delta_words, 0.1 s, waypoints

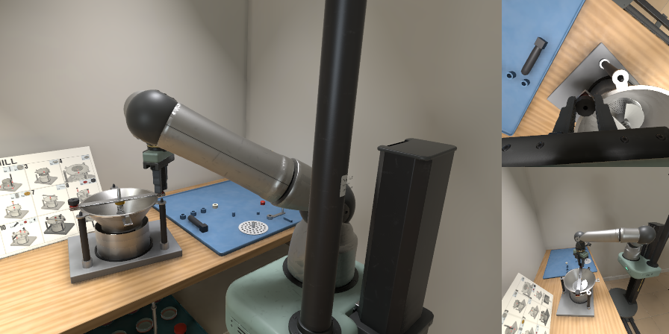R -265 367 968, 0 100 0, -20 0 -98, 26. Base. Camera 567, 1 29 96, 100 -2 0

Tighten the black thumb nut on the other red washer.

R up 1 near 1 tipaway 0 open 11 B500500500
